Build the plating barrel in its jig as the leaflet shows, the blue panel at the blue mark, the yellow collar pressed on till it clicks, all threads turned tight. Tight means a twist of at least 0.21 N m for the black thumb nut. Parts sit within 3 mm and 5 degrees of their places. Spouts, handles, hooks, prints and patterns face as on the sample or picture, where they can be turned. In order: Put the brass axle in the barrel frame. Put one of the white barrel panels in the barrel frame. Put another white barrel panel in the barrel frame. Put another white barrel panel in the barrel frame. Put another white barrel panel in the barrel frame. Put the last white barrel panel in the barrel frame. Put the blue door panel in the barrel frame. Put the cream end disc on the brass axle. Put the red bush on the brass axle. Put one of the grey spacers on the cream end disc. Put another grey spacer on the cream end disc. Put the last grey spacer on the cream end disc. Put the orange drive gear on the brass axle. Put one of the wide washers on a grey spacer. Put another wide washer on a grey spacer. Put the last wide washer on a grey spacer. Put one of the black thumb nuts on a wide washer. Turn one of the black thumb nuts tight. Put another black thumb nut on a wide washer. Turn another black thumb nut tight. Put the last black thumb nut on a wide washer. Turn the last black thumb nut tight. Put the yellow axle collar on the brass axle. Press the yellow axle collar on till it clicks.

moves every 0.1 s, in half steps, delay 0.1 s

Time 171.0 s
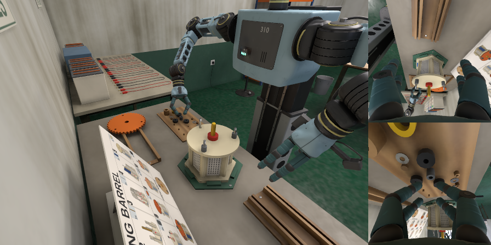C533 R493618463508583445599500514026t519479631i519521631m481521631r481479631e515528550 L559581339472591532424500435112t519566631i519434631m481434631r481566631e648519336

R504538499
R502538499
R502526501
hold
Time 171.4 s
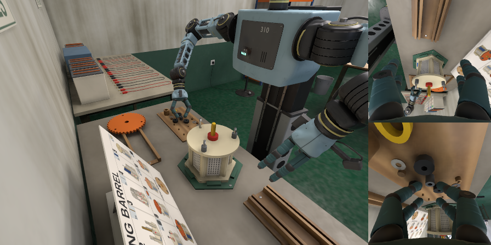C533 R493623463508583444599500514026t519479631i519521631m481521631r481479631e514531548 L559581339472591532424500435112t519566631i519434631m481434631r481566631e648519336

hold
hold
hold
Rt500505500i500495500m500496500r500505500
R502500501501502498500
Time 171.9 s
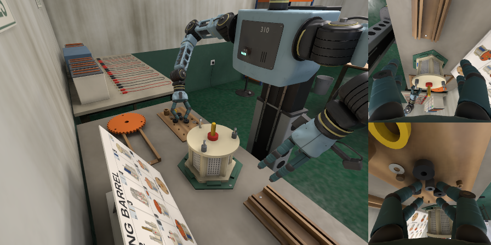C533 R493624463507583445599500514024t519479631i519520631m481521631r481479631e513532548 L559581339472591532424500435112t519566631i519434631m481434631r481566631e648519336

Rt500505500i500495500m500496500
Rt500505500i500495500m500496500r500505500
R500500500500500500500t500505500i500496500m500496500r500505500
R500496500499498502500t500501500i500499500m500496500
